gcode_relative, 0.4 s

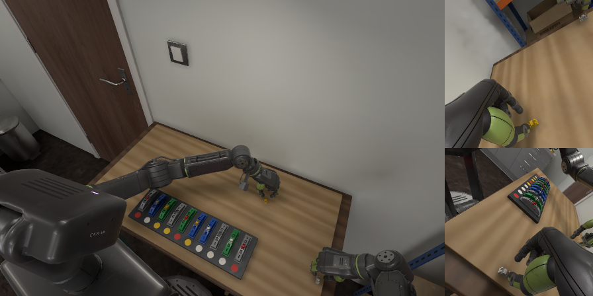R 418 -397 62, 0 5 -100, -25 97 5, 9, tips 15 29 125, 15 64 126, 6 43 74, -10 41 66, -21 39 59. L 572 -123 62, 1 -5 -100, -45 89 -5, 9, tips 15 -30 125, 15 -65 126, 7 -43 74, -10 -40 66, -21 -39 60. Base. Camera 78 -280 883, 53 40 -74, 59 -80 -1

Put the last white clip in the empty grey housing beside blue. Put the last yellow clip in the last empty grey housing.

T1 G91 G1 X-1.1 Y-1.3 Z-6.1 A-0.4 B0.1 C0.1 S8.8
T2 G91 G1 X0.6 Y0.5 Z-6.1 A0.0 B0.0 C0.0 S9.3
